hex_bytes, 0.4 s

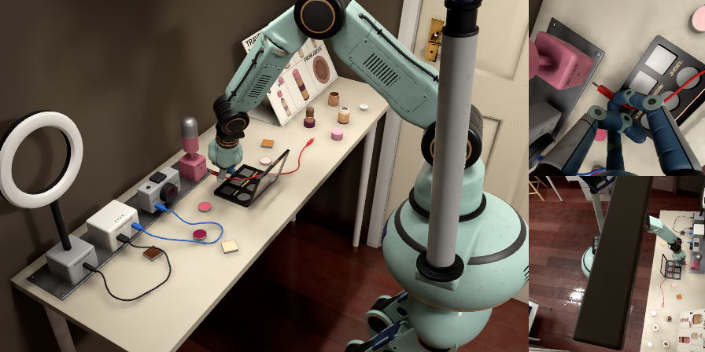R -117 907 1214, -15 94 30, 85 28 -45, 13, tips 0 28 101, 7 -2 142, -7 -2 142. Base. Camera 1084, 0 60 80, 100 0 0

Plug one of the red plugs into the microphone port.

806709811800800800E39800800800800800800800800800800800800
